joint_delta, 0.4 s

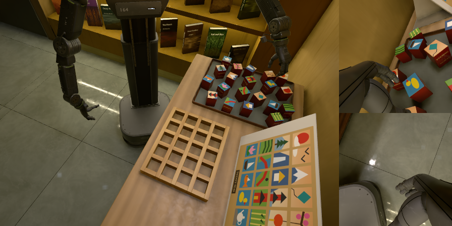R joints 5 32 -57 28 106 -33 11, 179 -330 550, -40 68 -61, 43 -45 -78, 81, tips 13 -10 103, 18 89 104, 3 90 105, -11 90 102, -24 88 86. L joints 95 106 -117 91 85 -31 5, 367 620 969, 0 -1 -100, -96 -29 0, 50, tips 13 -8 105, 20 -71 105, 5 -71 105, -8 -34 55, -18 -33 50. Torso joints 815. Base. Camera 997 -39 1608, -57 14 -81, 17 98 4

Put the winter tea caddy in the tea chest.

R500500500501500500501500t500500500i500500500r500500500 L498490487473527516470501t500500500i500500500m500500500r500500500l500500501 B500500500
